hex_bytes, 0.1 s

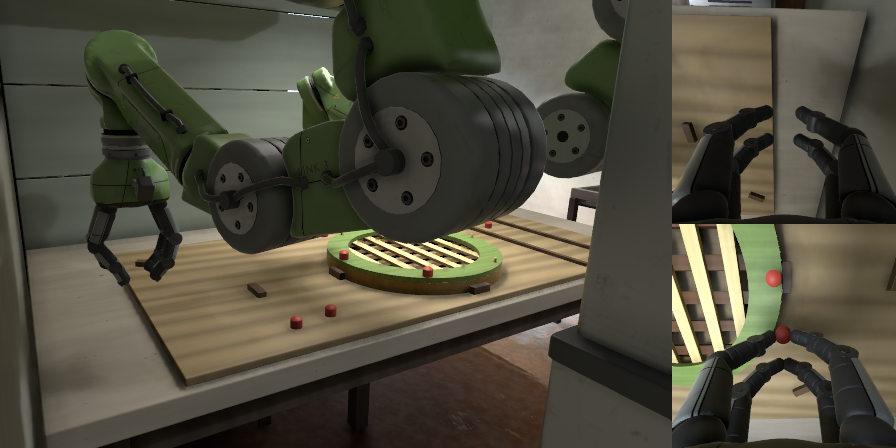R -27 260 975, 0 100 -1, -85 0 -53, 13, tips 18 -15 146, 18 14 146, -18 5 145, -18 -6 145. L -259 237 645, 0 100 0, -85 0 -52, 24, tips 19 20 146, 18 -20 147, -18 -20 146, -18 20 147. Base. Camera 350, 1 25 97, 100 -3 0

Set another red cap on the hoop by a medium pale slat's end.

72C72A7FE800800800FFD800800800800800800800800800800800800800800800800800800CE4800800800800800800800800800800800800800800800
